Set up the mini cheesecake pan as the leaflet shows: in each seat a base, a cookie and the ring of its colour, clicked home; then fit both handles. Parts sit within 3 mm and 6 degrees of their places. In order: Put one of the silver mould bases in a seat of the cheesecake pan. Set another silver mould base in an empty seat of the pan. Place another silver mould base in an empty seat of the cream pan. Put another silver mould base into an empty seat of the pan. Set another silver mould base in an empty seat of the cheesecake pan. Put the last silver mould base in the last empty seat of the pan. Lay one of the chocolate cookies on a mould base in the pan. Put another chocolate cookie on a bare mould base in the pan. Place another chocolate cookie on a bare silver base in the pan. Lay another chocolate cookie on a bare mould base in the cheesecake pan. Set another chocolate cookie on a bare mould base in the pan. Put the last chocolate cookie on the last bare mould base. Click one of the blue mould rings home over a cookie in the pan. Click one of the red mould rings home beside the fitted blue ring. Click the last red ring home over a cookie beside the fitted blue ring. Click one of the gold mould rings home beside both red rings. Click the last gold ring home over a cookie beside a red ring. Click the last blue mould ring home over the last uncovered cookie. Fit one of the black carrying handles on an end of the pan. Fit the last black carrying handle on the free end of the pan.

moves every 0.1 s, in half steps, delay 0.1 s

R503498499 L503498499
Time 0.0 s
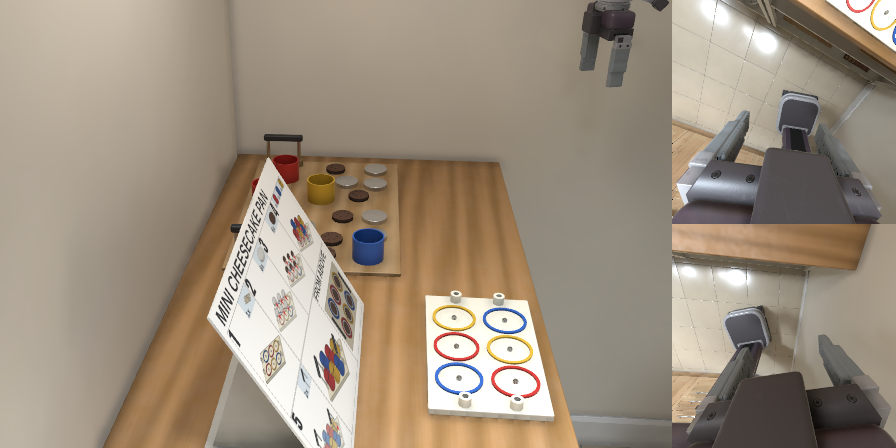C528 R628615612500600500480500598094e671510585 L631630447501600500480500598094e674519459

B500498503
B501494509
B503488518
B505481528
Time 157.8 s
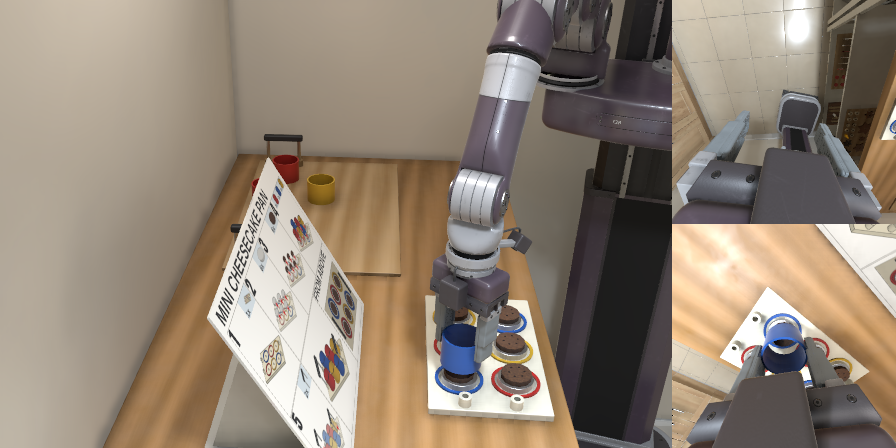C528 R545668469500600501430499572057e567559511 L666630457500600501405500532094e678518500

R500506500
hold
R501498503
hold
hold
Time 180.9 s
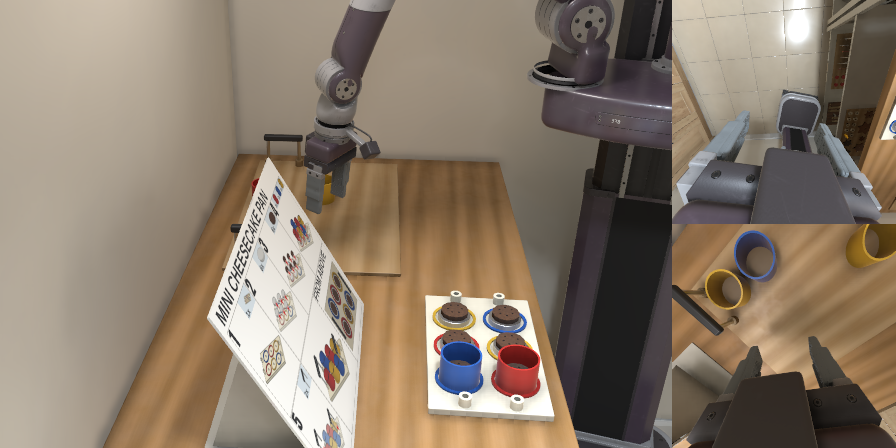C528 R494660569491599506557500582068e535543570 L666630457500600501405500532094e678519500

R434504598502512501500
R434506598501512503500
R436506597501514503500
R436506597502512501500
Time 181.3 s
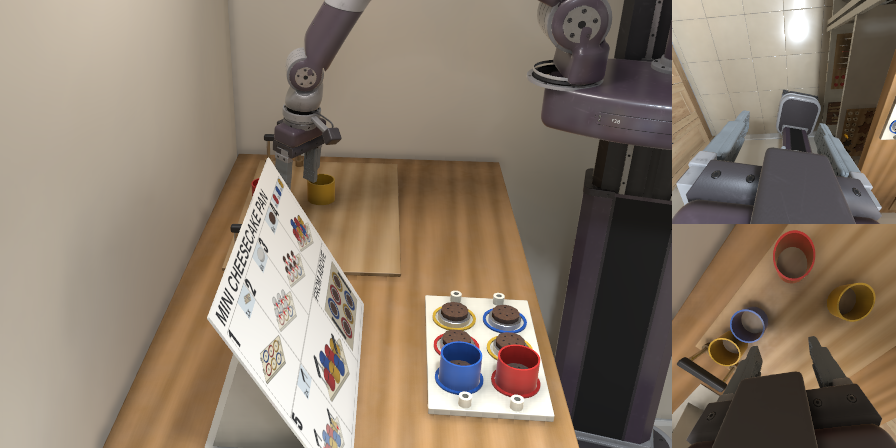C528 R480661589492599507564500577068e530551582 L666630457500600501405500532094e678519500

R441508590502512501500
R448512579502510504500
R463518557502508504500
R477520535
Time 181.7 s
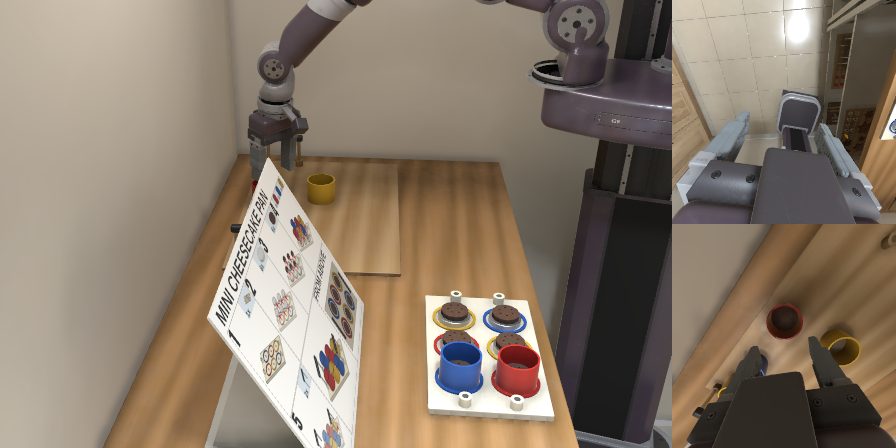C528 R468663608492599508570500571068e526563593 L666630457500600501405500532094e678519500

R491514518502502501500
R497506508
R502502501
hold
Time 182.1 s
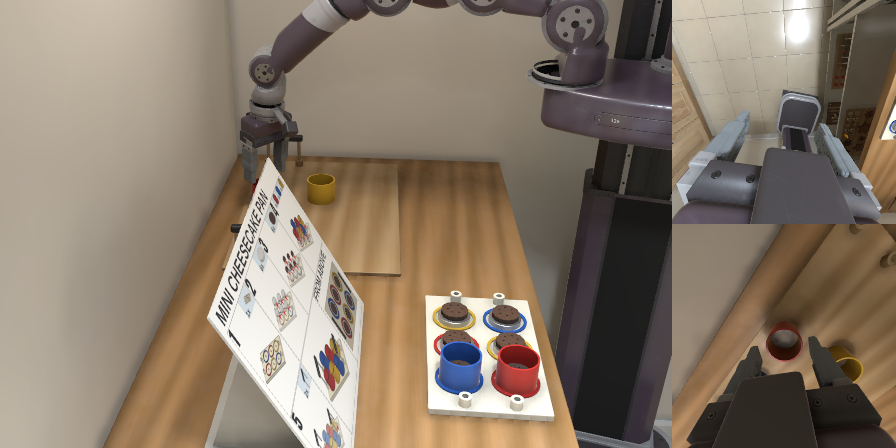C528 R465666612492599509571499570068e525569595 L666630457500600501405500532094e678519500

hold
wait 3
R504498501
hold
hold
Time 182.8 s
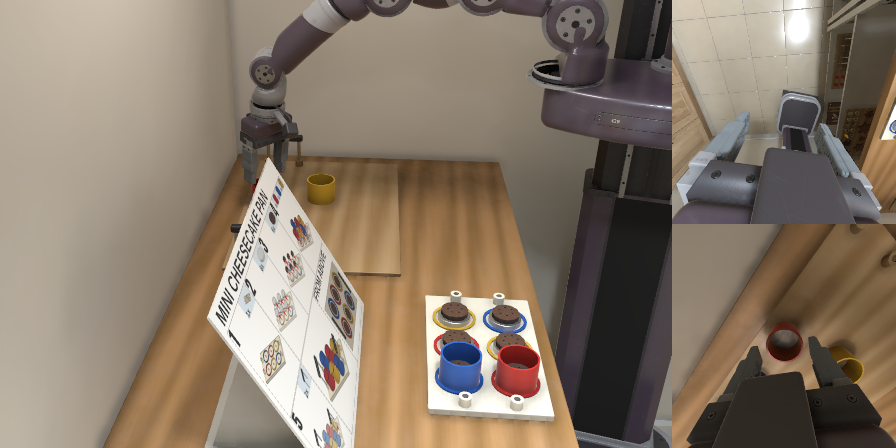C528 R465667612492599509571499570068e525569595 L666630457500600501405500532094e678519500

hold
R503512499499500502500
R503526499
R504532501
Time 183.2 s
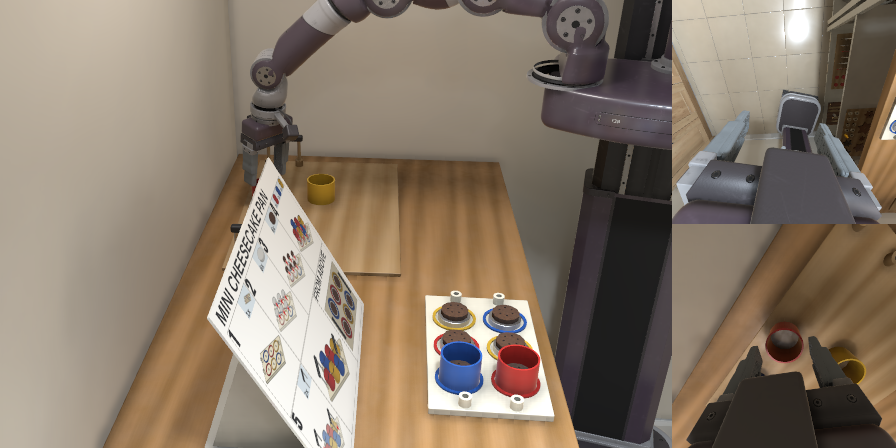C528 R465669612492599509571500570068e525570595 L666630457500600501405500532094e678519500

R503526499
R503520499
R502514501
R503508502
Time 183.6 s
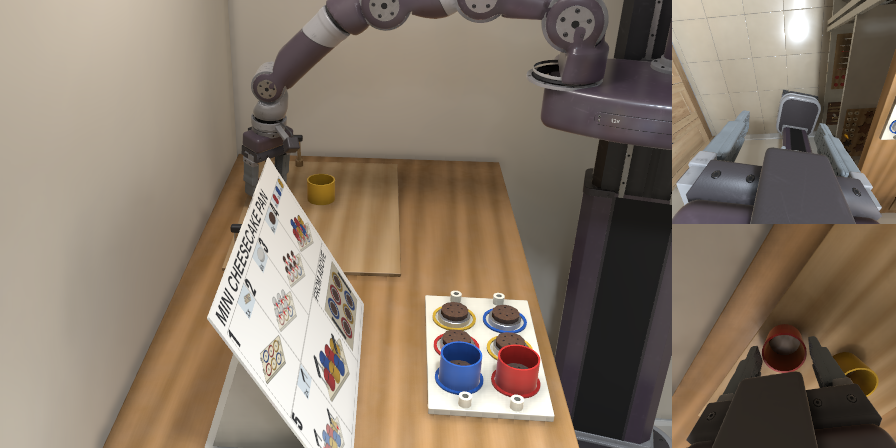C528 R465674612492599509571500570068e524575595 L666630457500600501405500532094e678519500

R502502501
hold
hold
hold
R504498501500500500480
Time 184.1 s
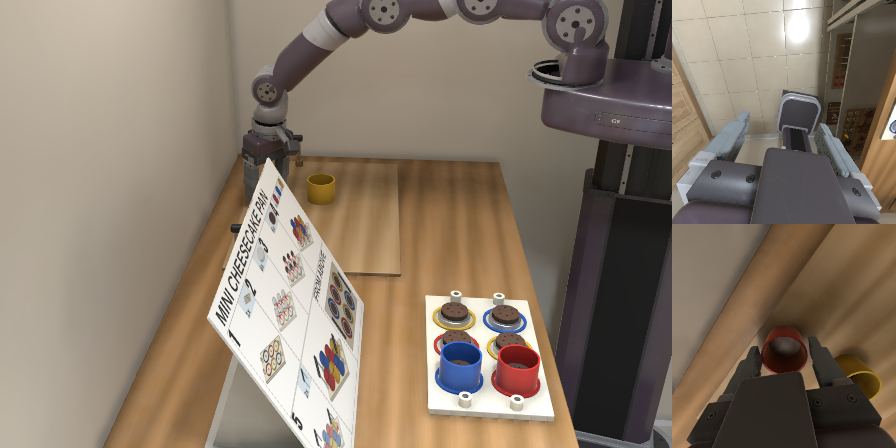C528 R465676612491599509571500570068e524577595 L666630457500600501405500532094e678519500

hold
hold
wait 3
R502486501
R504472498
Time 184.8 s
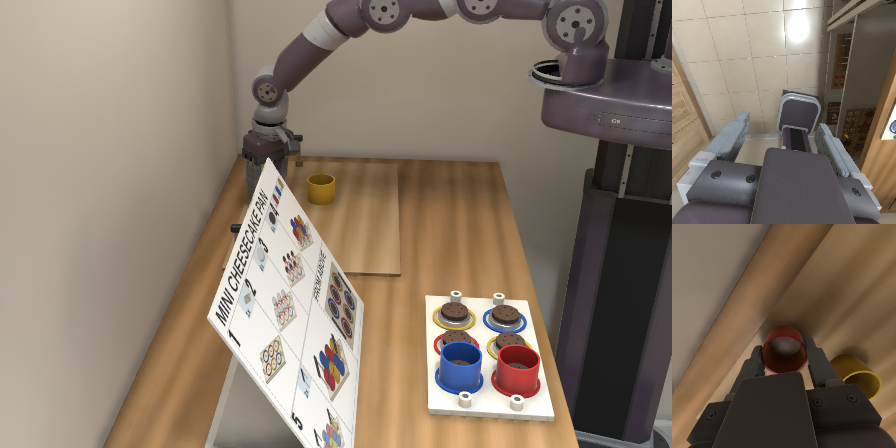C528 R465676612492599509571500570057e524577595 L666630457500600501405500532094e678519500

R513458487
R529452474
R552458450
R569474431
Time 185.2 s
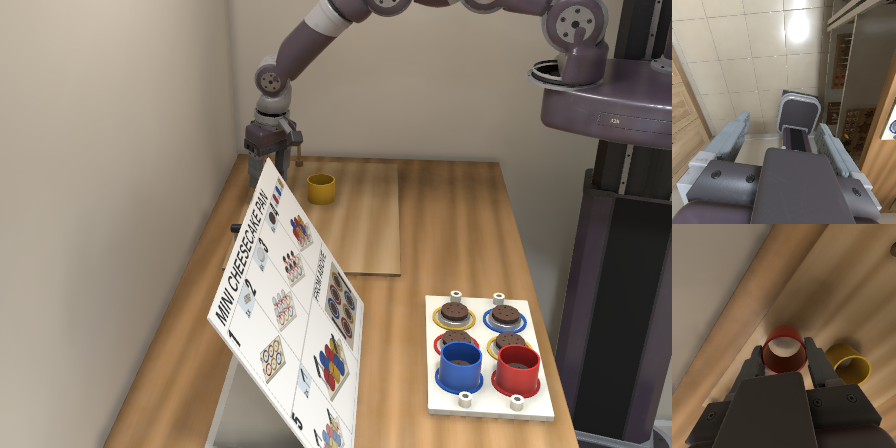C528 R468669609491599509571500570057e525567593 L666630457501600501405500532094e678519500

R579488420
R580494418
R581498417
R581498417
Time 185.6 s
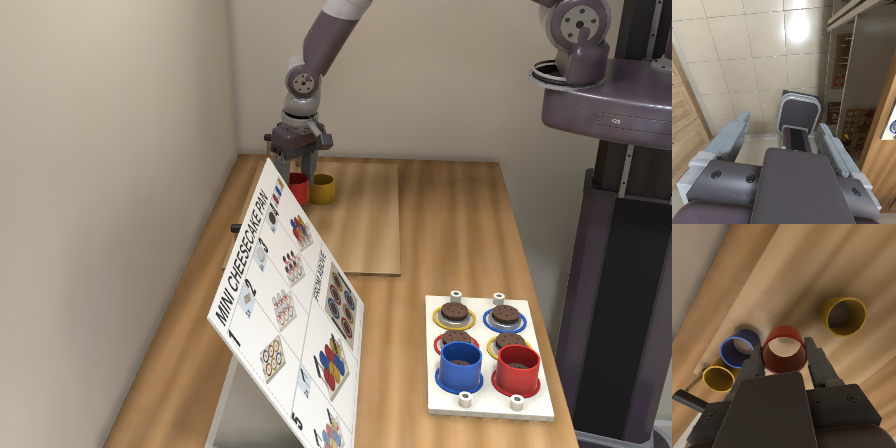C528 R482665593491599509571500570057e530553584 L666630457500600501405500532094e678519500

R580498418498502499500
R580498418
R581498417
R581498417
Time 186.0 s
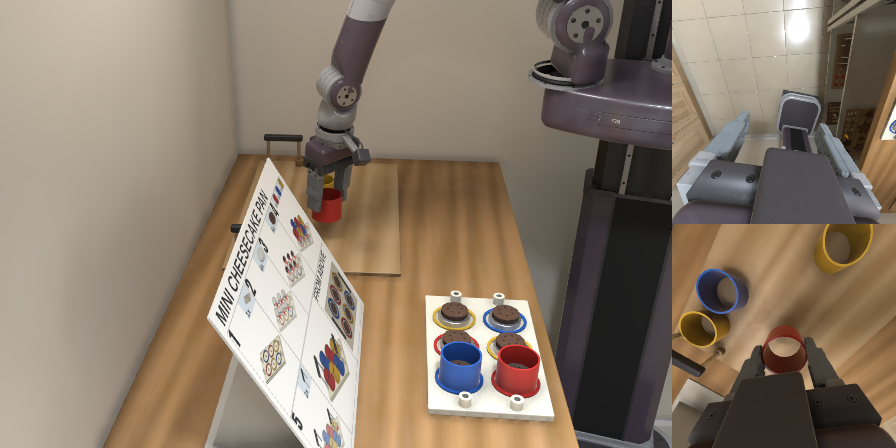C528 R498665575491599509572500569057e535547573 L666630457501600501405500532094e678519500

R578498415
R574498412
R568500408
R560500405
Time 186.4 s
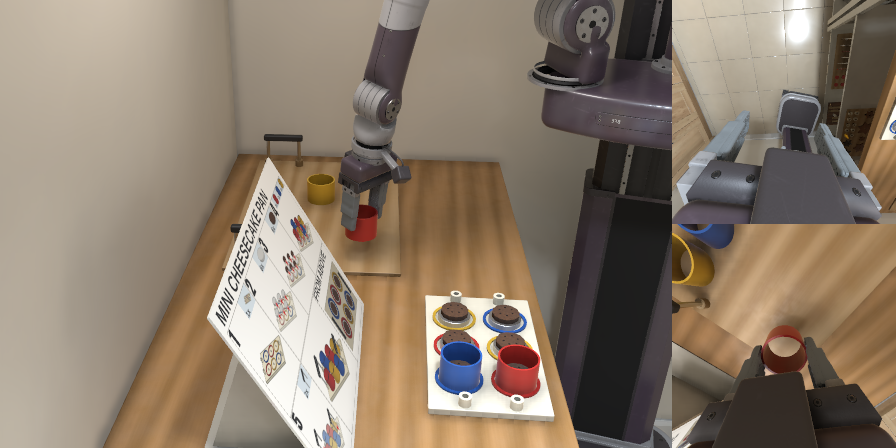C528 R514665557491599509572500569057e544544560 L666630457501600501405500532094e678519500

R555498402
R551498400
R550500399
R548500398
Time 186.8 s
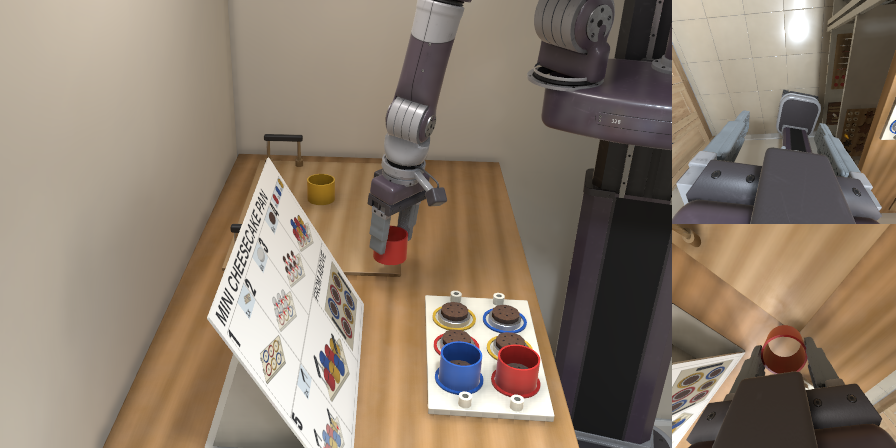C528 R525665536491599509572500569057e553544546 L666630457500600501405500532094e678519500

R548500398e532508433 Le500502500
R546498396
R545500398
R545500398
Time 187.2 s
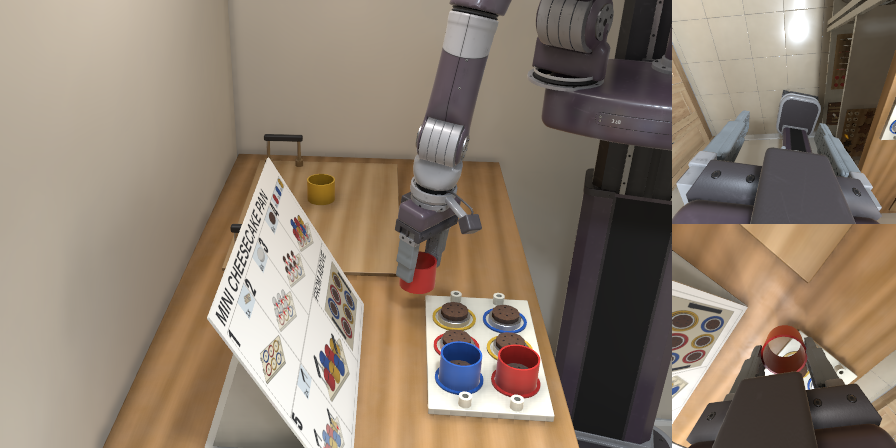C528 R534665514491599509572500569057e561546532 L666630457500600501405500532094e678519500

R545500403
R541500412
R532504433
R523508450
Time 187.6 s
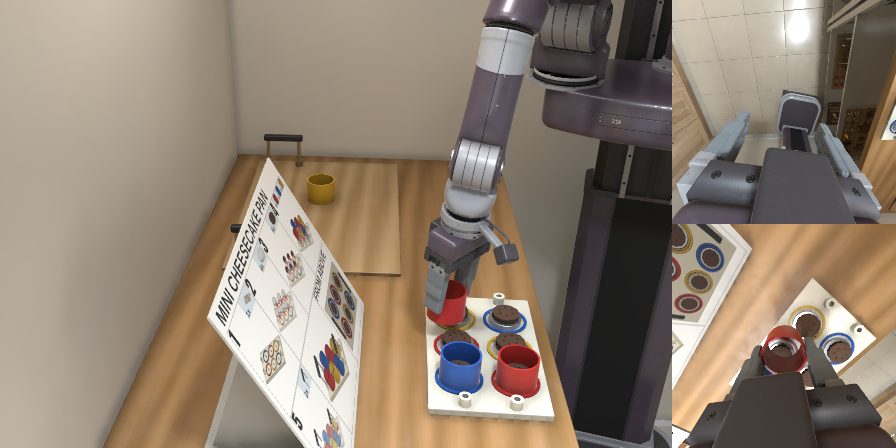C528 R543666494491599509572500569057e568550521 L666630457500600501405500532094e678519500

R512510474
R504510491
R500506500
R501502503
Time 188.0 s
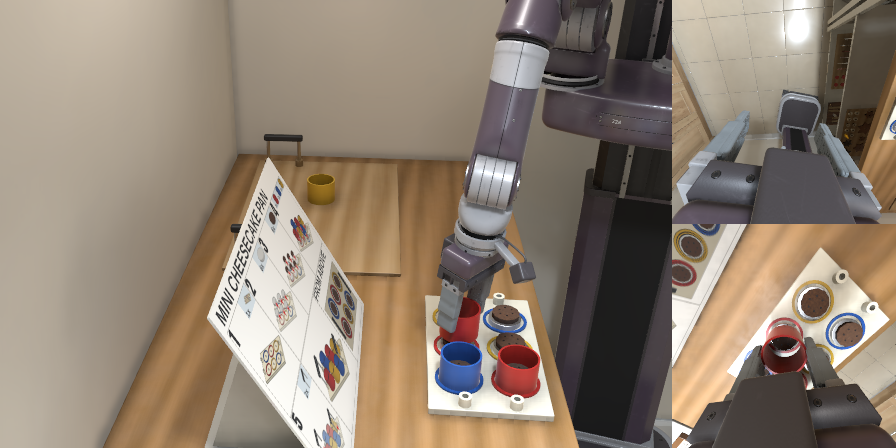C528 R546668487491599509572500569057e570554518 L666630457500600501405500532094e678519500

hold
hold
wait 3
R499498502
hold
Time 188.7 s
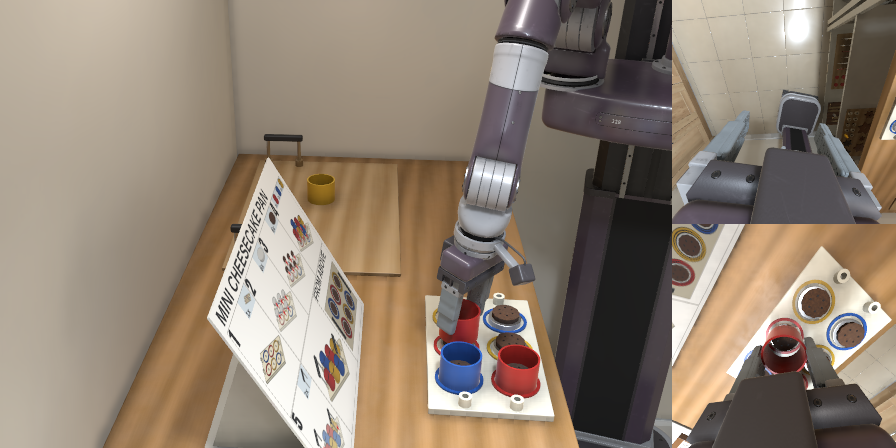C528 R546668487491599508572500569057e570555518 L666630457500600501405500532094e678519500

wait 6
R501498503
R501500503
R502506504
R502512504
R502516504
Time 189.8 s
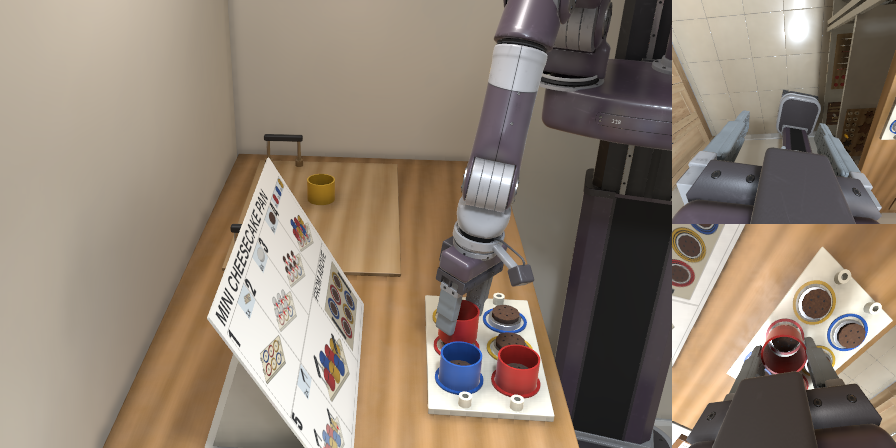C528 R546669487491599508572500569057e570555518 L666630457500600501405500532094e678519500

R501516503
R501514503
R499510502
R500508500
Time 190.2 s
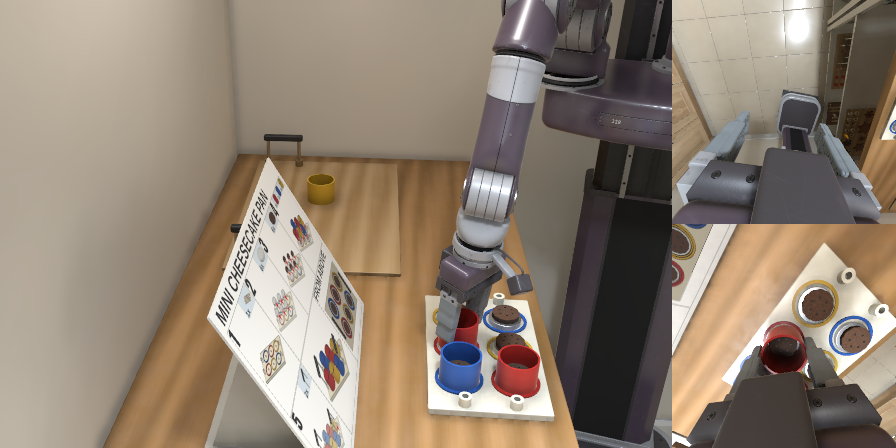C528 R546673487491599509572500569057e570558517 L666630457500600501405500532094e678519500

R502506501
hold
hold
R501506503
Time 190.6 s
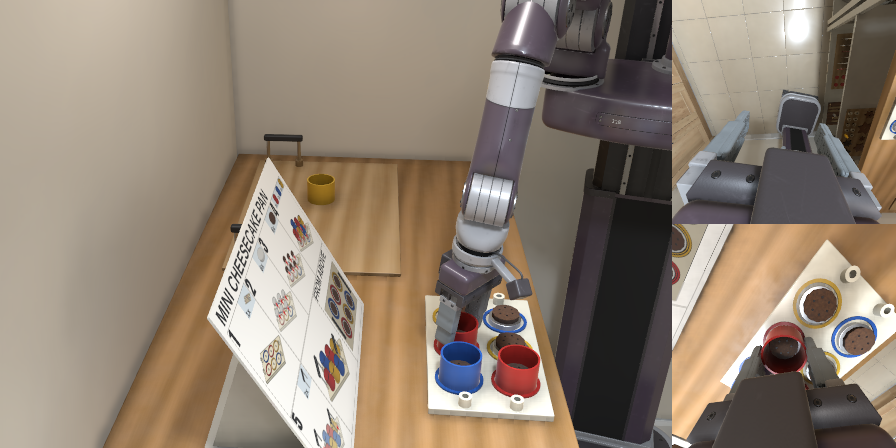C528 R546674487491599508572501569057e569559517 L666630457500600501405500532094e678519500

R501514503
R501518503
R501524503
hold
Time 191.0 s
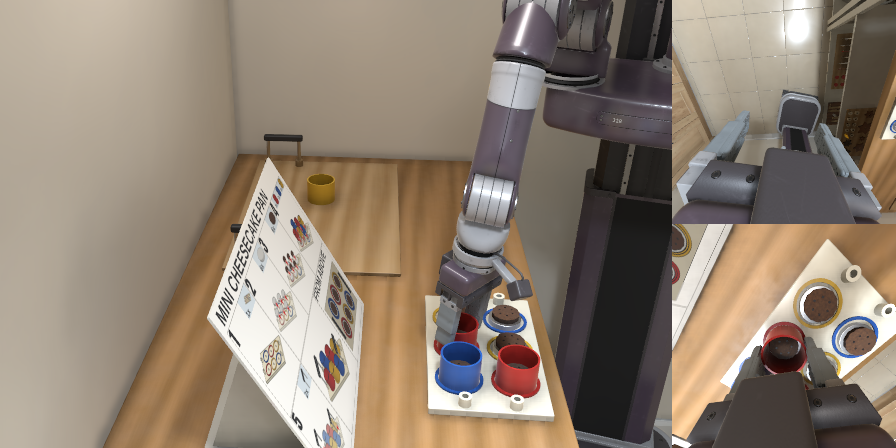C528 R546675487491599508572501569057e569560516 L667630457500600501405500532094e678519500

hold
R502508504
R502500504
R502498504
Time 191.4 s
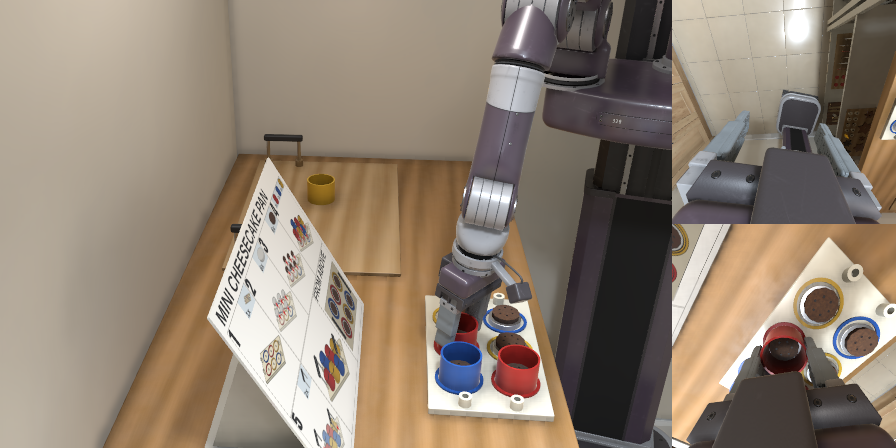C528 R546676487491599508572501569057e569561516 L666630457500600501405500532094e678519500

R502496504
hold
hold
hold
R501498503500500500511
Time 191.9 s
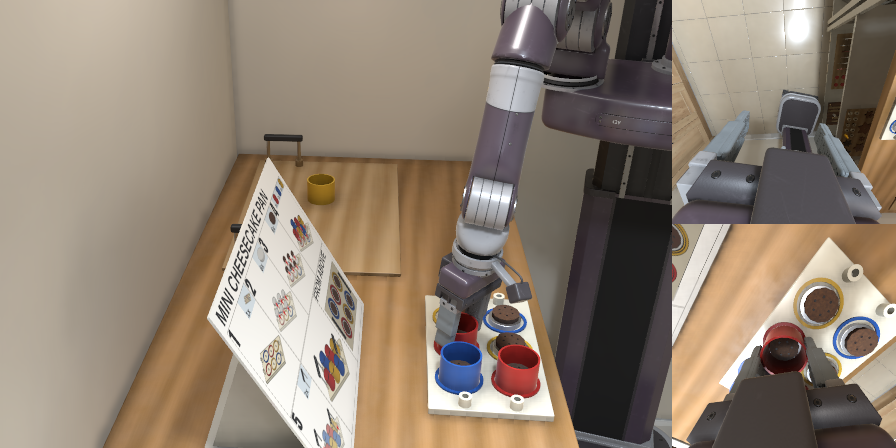C528 R546676487491599508572501569057e570560516 L666630457500600501405500532094e678519500

hold
hold
hold
hold
hold
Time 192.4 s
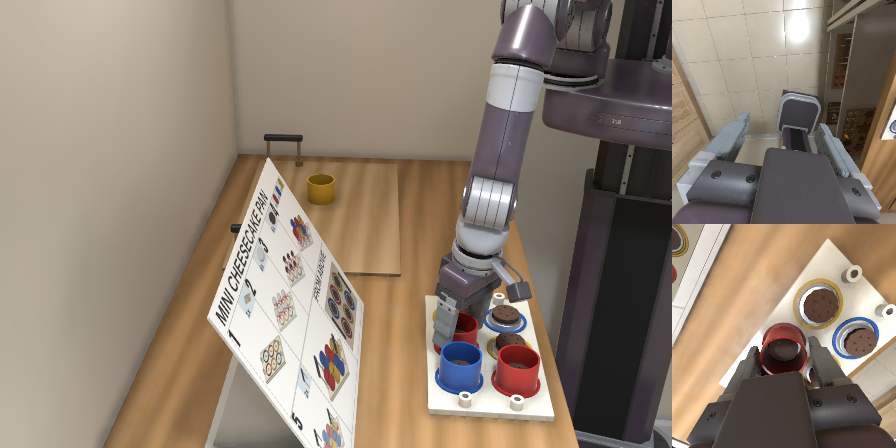C528 R546676487491599509572501569068e569560516 L666630457500600501405500532094e678519500

hold
R501490503
R501478503
R499460504
R495444511
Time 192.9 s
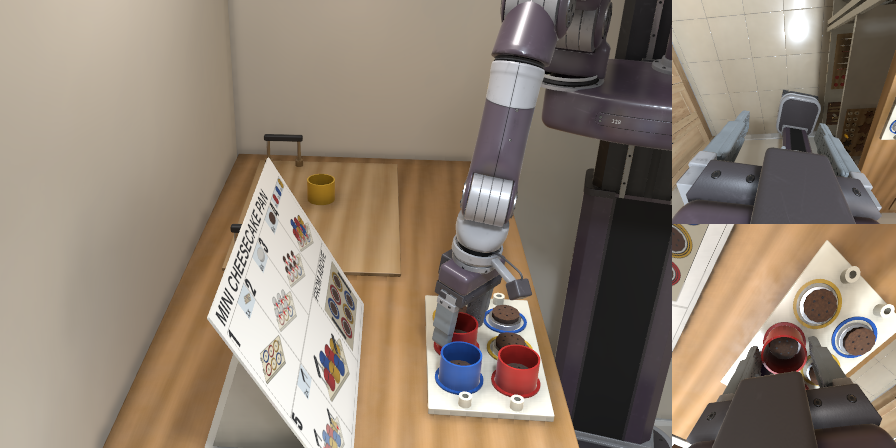C528 R546674487491599508572501569068e570559517 L666630457500600501405500532094e678519500

R483432530500504500500
R469430551499508497500
R454452573498518496500
R446476586496528495500
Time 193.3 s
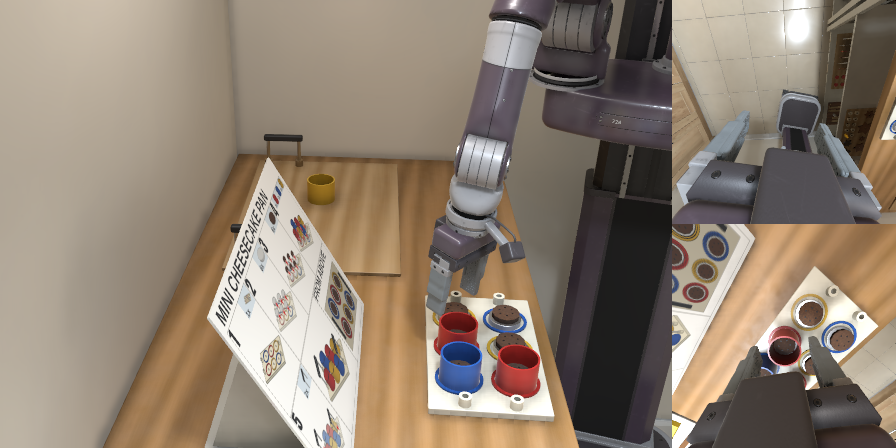C528 R542661493492599508574501567068e568547523 L666630457500600501405500532094e678519500

R442492591496534495500
R440498592495534497500
R440500592495534497500
R440498592495534497500
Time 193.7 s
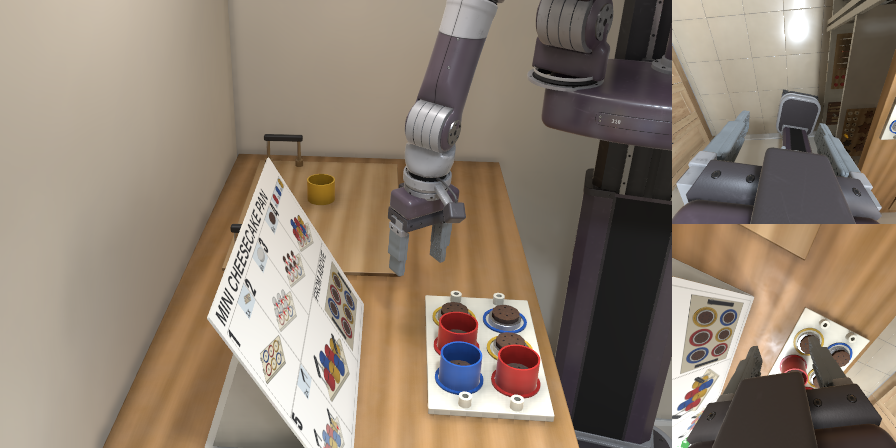C528 R530658511497600505587500550068e559542535 L666630457500600501405500532094e678519500

R439498589494534498500
R434500586494534498500
R427500579494534498500
R418500573494534498500
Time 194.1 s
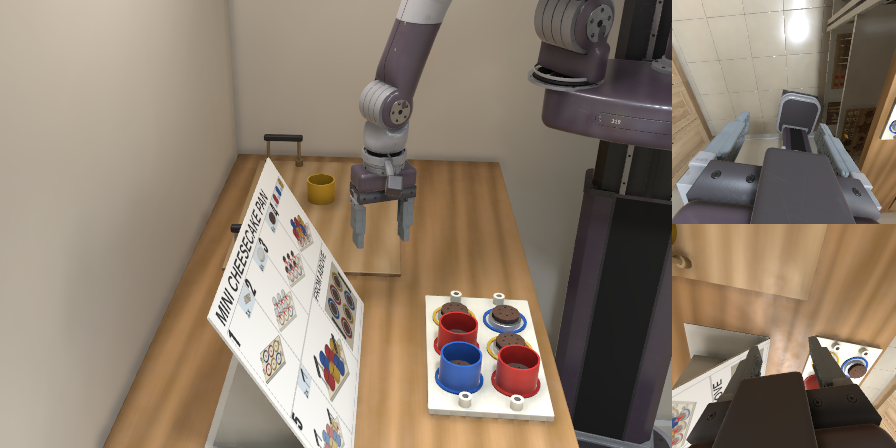C528 R517658530500600500596500527068e549541548 L666630457500600501405500532094e678519500

R413498567493534500500
R409498562494532501500
R408500557494532501500
R405500557493534503500
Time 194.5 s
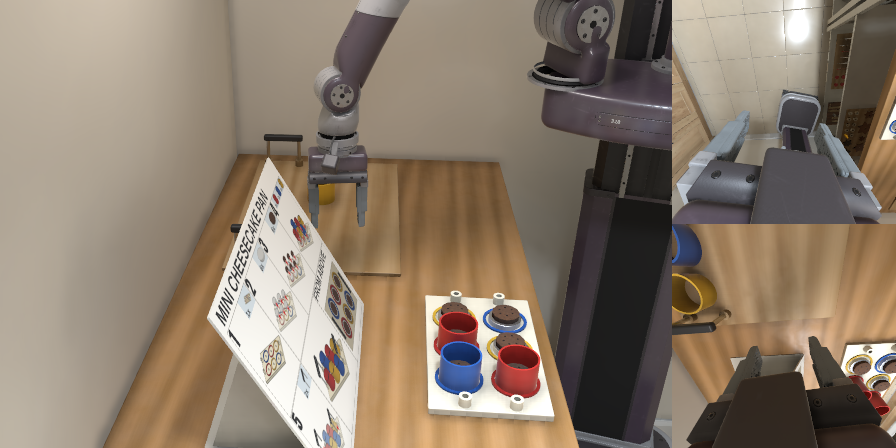C528 R499658544501600495600499503068e539546559 L666630457500600501405500532094e678519500

R405500557493534503500
R406498556493532503500
R413500553495524504500
R425504544498514503500
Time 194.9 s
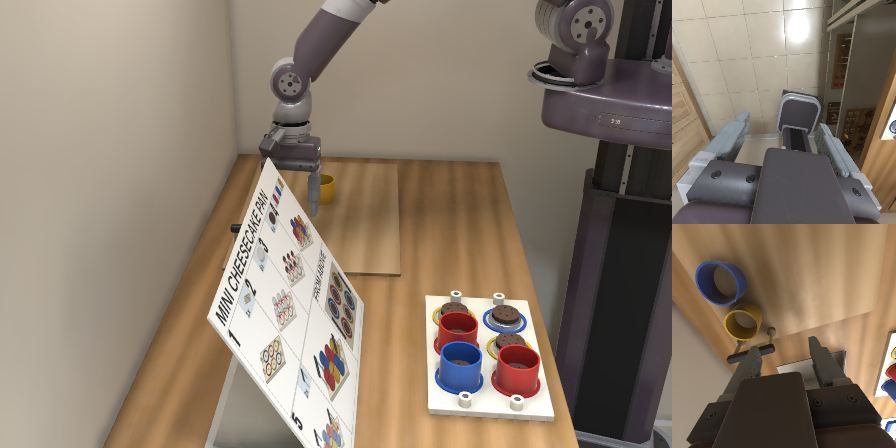C528 R479658556499599490598499479068e531554569 L666630457500600501405500532094e678519500

R445510533499508502500
R466514523
R485512512
R495506504
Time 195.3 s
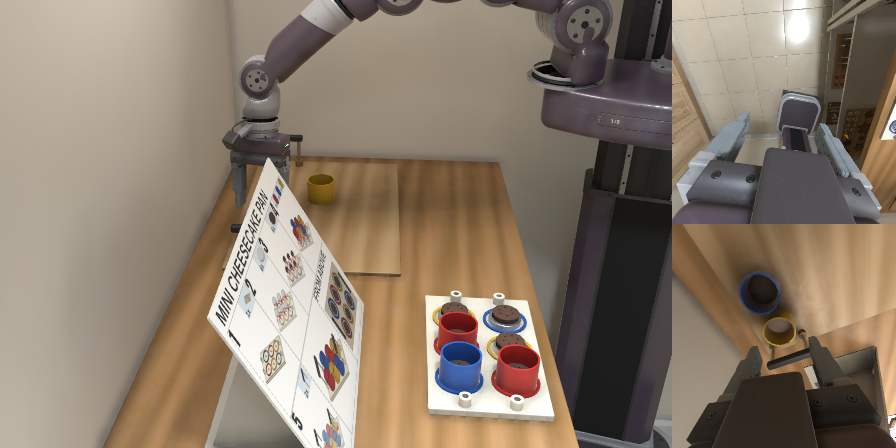C528 R466660563498599488596499472068e526565574 L666630457500600501405500532094e678519500

hold
hold
hold
hold
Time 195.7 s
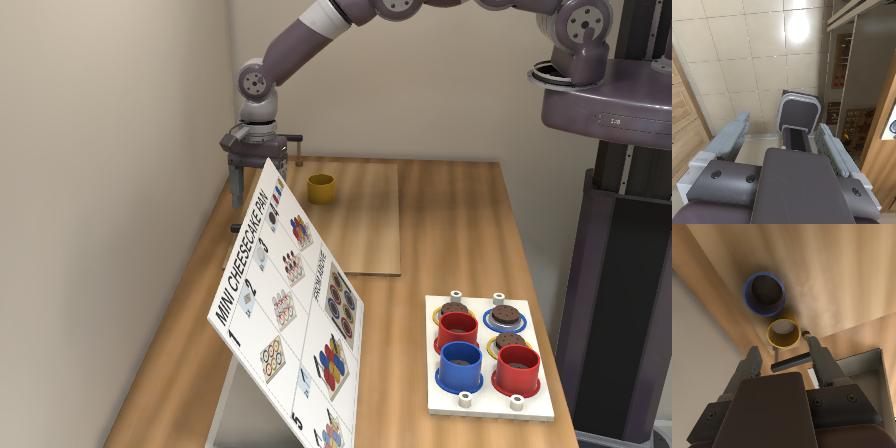C528 R466661564497599489596500472068e525566574 L666630457500600501405500532094e678519500

R504498501
hold
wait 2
R503520499499500502500
R503544499
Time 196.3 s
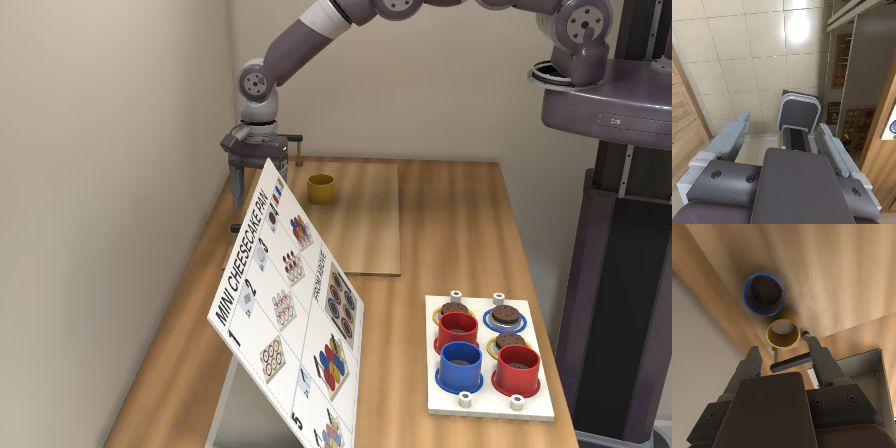C528 R466661564497599489596500472068e525566574 L666630457500600501405500532094e678519500

R503554499
R502548501
R503536502
R503524502
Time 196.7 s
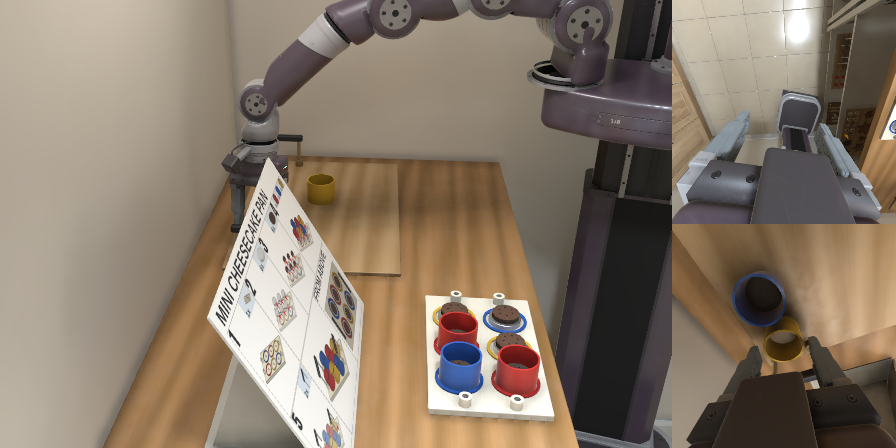C528 R466671563497599488596500473068e524574574 L666630457500600501405500532094e678519500

R503512502
R502506501
hold
hold
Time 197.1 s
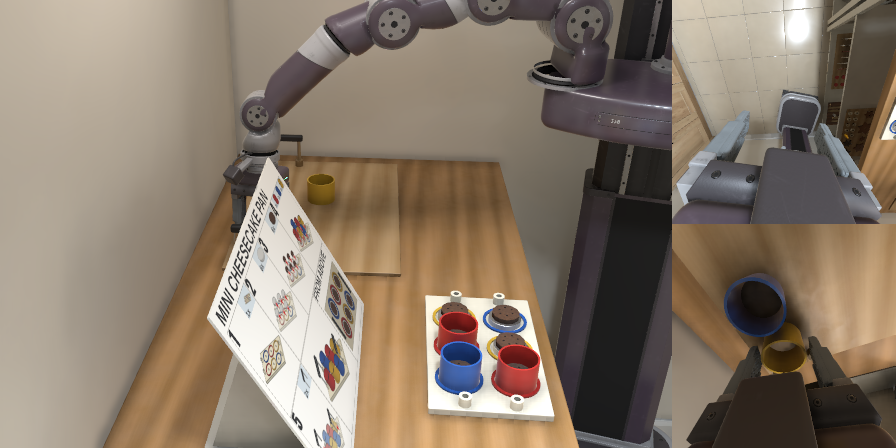C528 R466675563497599488596500472068e524578574 L666630457500600501405500532094e678519500

hold
R504498501500500500480
hold
hold
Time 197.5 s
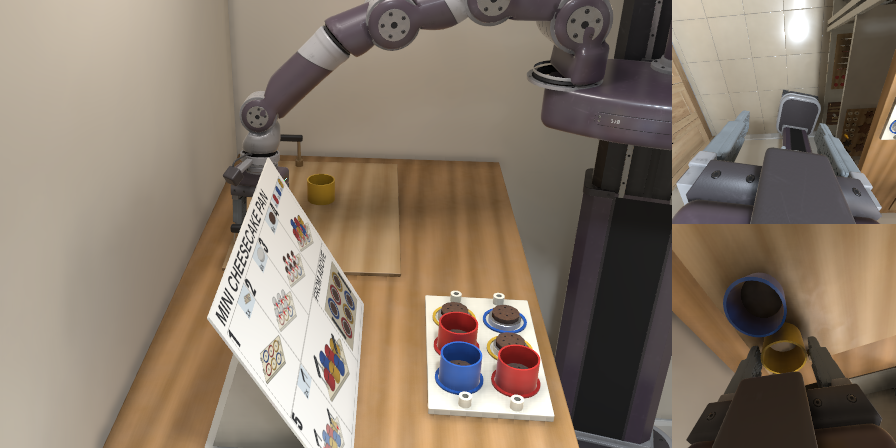C528 R466676563497599488596500472057e524578574 L666630457500600501405500532094e678519500

R502496501
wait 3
R503486502
R503470502
R502448501
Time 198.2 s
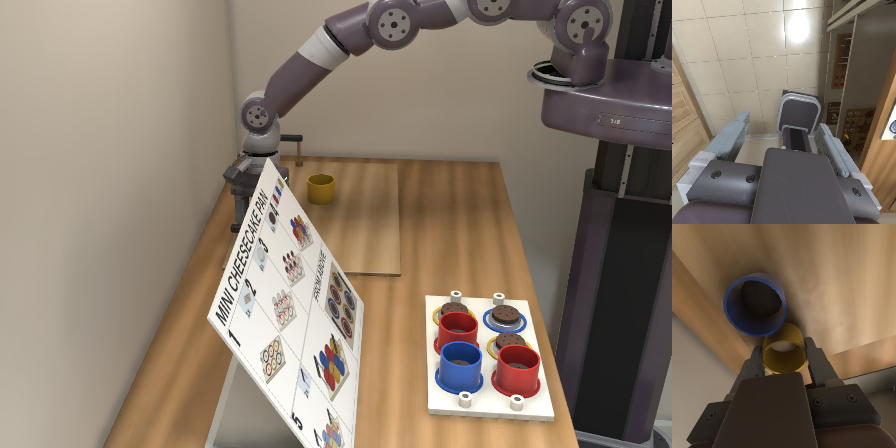C528 R466675563497599488596500472057e524577574 L666630457500600501405500532094e678519500

R504430501
R504408501
R503390499500498500500
R506382499500492500500
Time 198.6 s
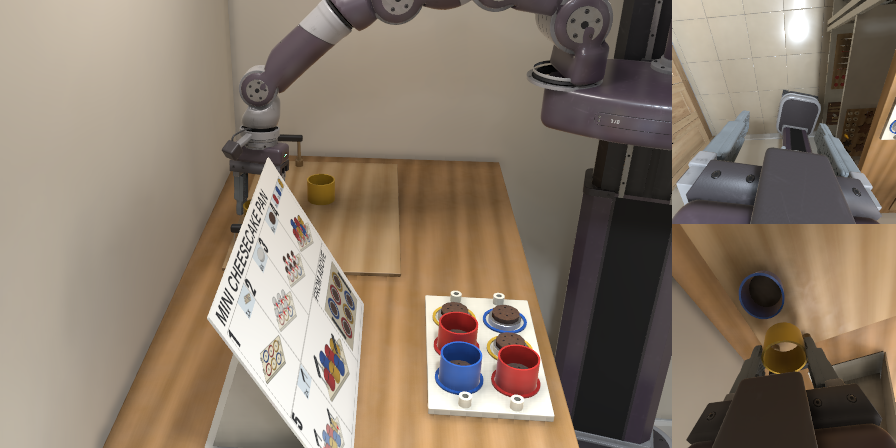C528 R466661563496599488596501472057e526565574 L666630457501600501405500532094e678519500

R514388493501486498500
R539408473499484497500
R564436454499484497500
R583470440501482498500
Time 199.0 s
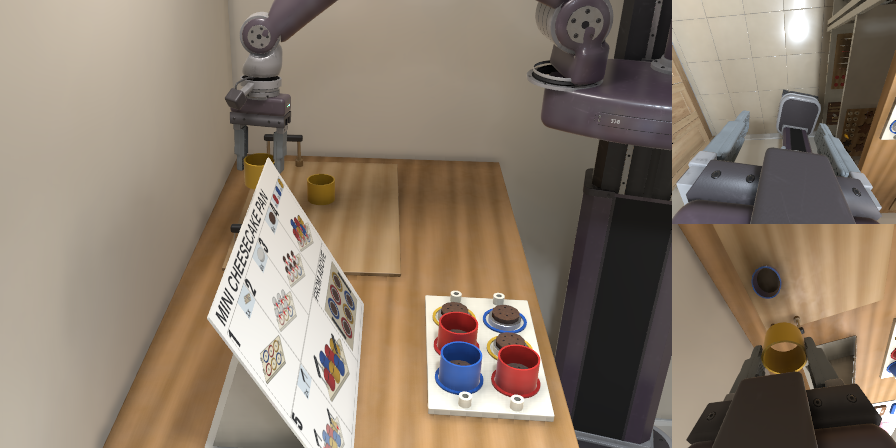C528 R469639561497599488598501480057e531548573 L666630457501600501405500532094e678519500

R592498433501482498500
R593516432499482497500
R593520432498482499500
R594520433498484499500
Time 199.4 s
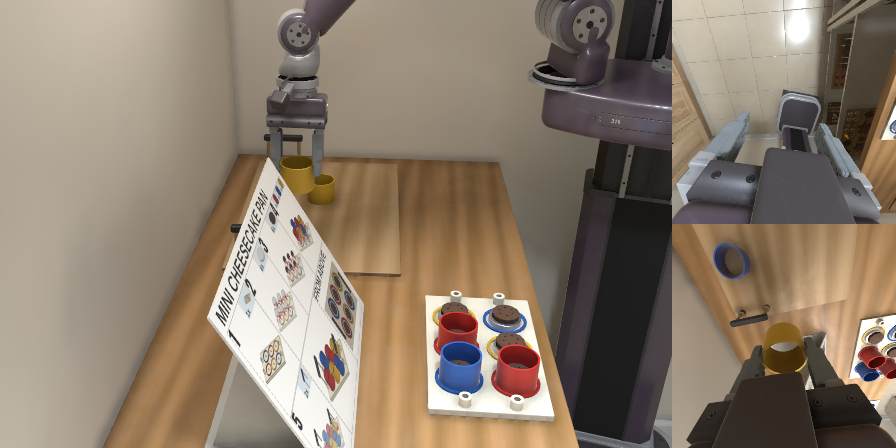C528 R486637547498599488600501493057e540537565 L666630457500600501405500532094e678519500

R594518433498484499500
R595518431498482499500
R595518431499482497500
R594518433499482497500
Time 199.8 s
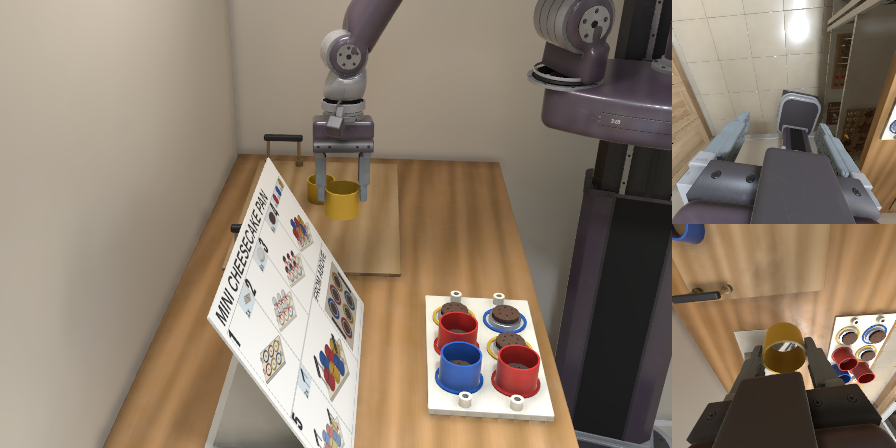C528 R505642532499599488600501505057e549533557 L666630457501600501405500532094e678519500

R593520432498482499500
R592520433498484499500
R594518433500484500500
R593518432498482499500
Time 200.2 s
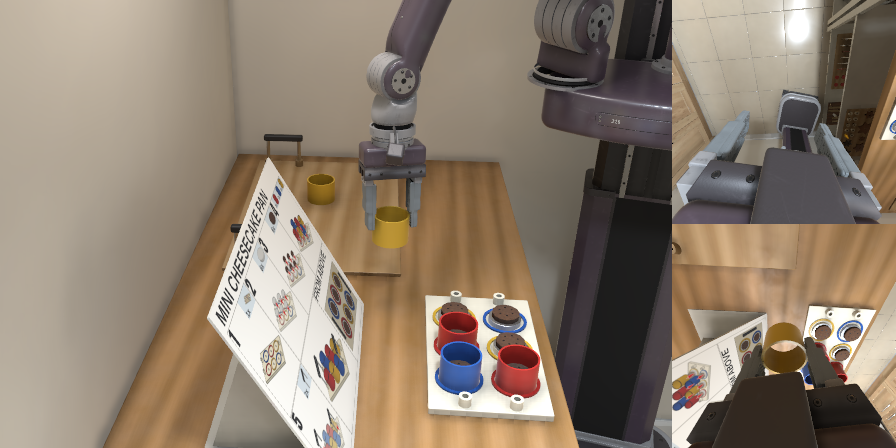C528 R524647517501599488598501518057e556532547 L666630457500600501405500532094e678519500

R593520432498482499500
R592520433498482499500
R592520433498482499500
R590522432498484499500
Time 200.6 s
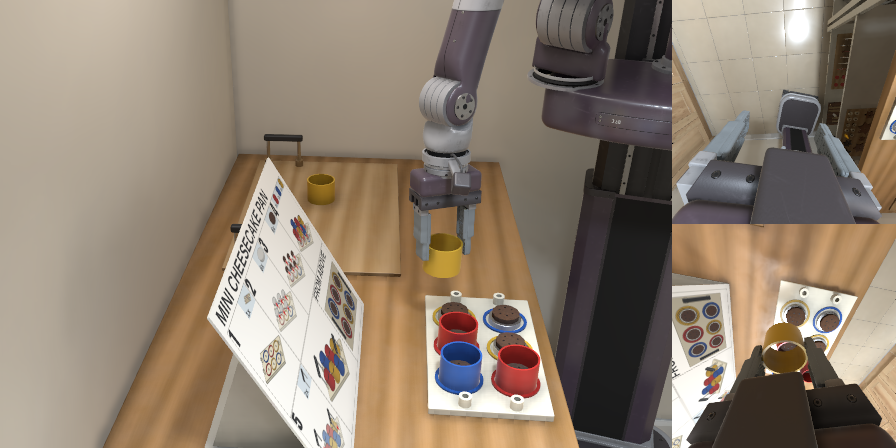C528 R543651503503599489595501530057e565534536 L666630457500600501405500532094e678519500

R589526434498484499500
R579540442498488499500
R563554455
R539556473498498499500
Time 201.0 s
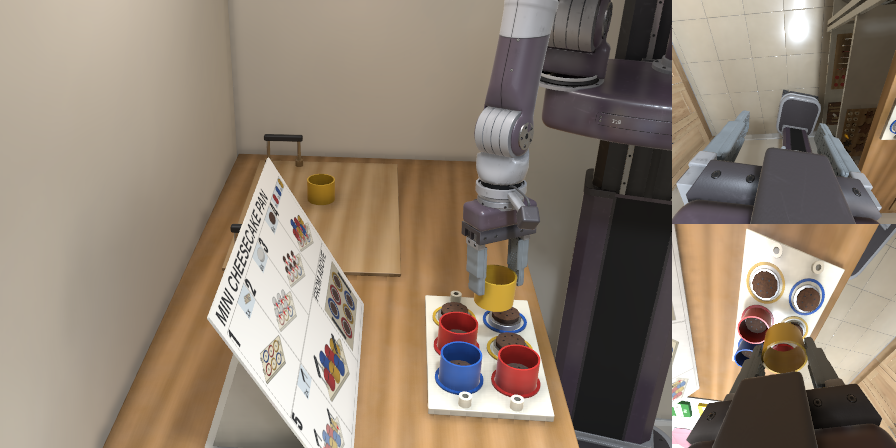C528 R561657489504599489592501540057e574540525 L666630457500600501405500532094e678519500

R518546488
R506532499
R502518501498500499500
R502508501
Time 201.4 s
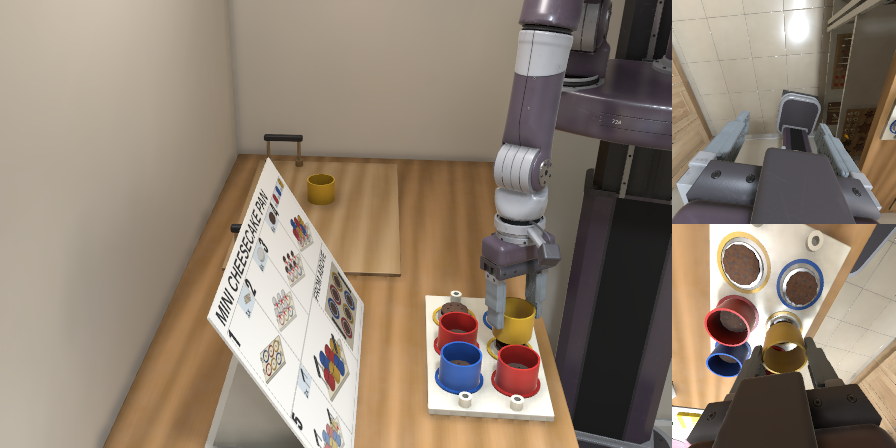C528 R566668485504599489591500541057e576548519 L666630457500600501405500532094e678519500

hold
hold
hold
hold
hold
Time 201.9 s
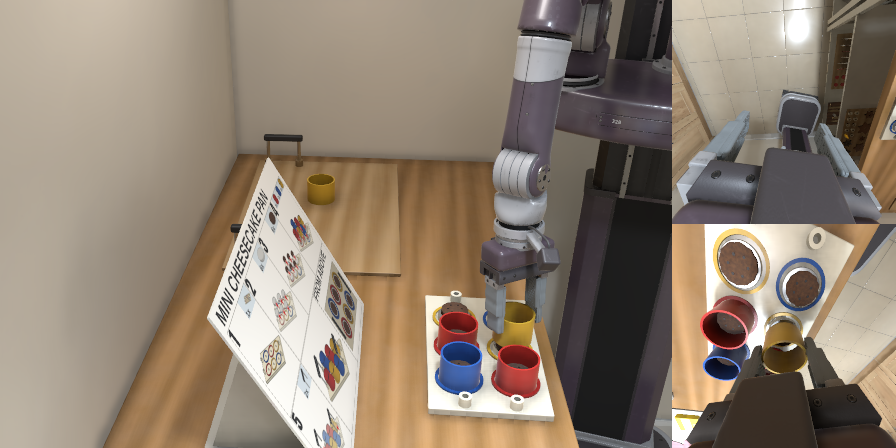C528 R566669485505599489591500541057e576549519 L666630457500600501405500532094e678519500

R499498504
hold
hold
R499498502
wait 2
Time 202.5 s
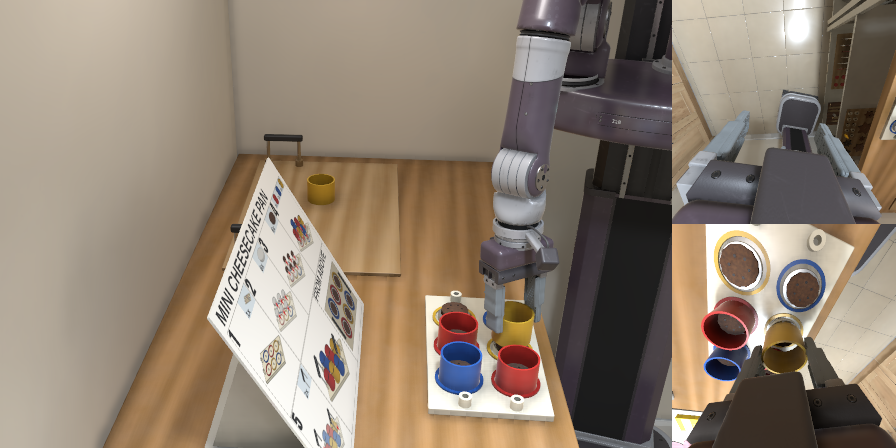C528 R566669485505599489591500541057e576549519 L666630457500600501405500532094e678519500

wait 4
R503504502
R504510501
R503514502
R502516501
